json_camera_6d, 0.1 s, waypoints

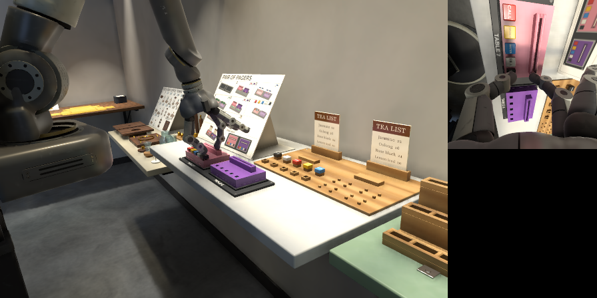R -45 -11 960, 24 90 37, 84 -39 38, 24, tips 0 -23 174, 30 122 159, 0 24 178, -30 124 158. Base. Camera 327, -7 -96 -29
{"arm": {"position": [-0.045, -0.011, 0.960], "rotation": [-0.487, -0.217, 0.846, 0.839, -0.387, 0.383], "gripper": 0.024, "thumb": [0.000, -0.023, 0.174], "index": [0.030, 0.122, 0.159], "middle": [0.000, 0.024, 0.178], "ring": [-0.030, 0.124, 0.158]}, "base": [0.000, 0.000, 0.000]}

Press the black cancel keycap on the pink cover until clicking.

{"arm": {"position": [-0.042, 0.008, 0.966], "rotation": [-0.483, -0.218, 0.848, 0.839, -0.392, 0.378], "gripper": 0.028, "thumb": [0.000, -0.027, 0.176], "index": [0.030, 0.125, 0.156], "middle": [0.000, 0.024, 0.178], "ring": [-0.030, 0.125, 0.157]}, "base": [0.000, 0.000, 0.000]}
